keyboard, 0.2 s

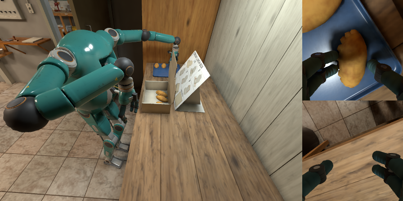R -92 444 447, 1 100 0, 39 0 92, 58, tips 0 -38 145, 12 37 147, -12 37 147. L 235 572 1300, -2 100 1, 69 0 73, 43, tips 0 31 145, 12 -29 146, -12 -30 146. Base. Camera 599, 1 62 78, 100 -2 0

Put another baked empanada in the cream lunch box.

L> f7 x8 thumb 0 -2 0 index 0 3 0 middle 0 3 0
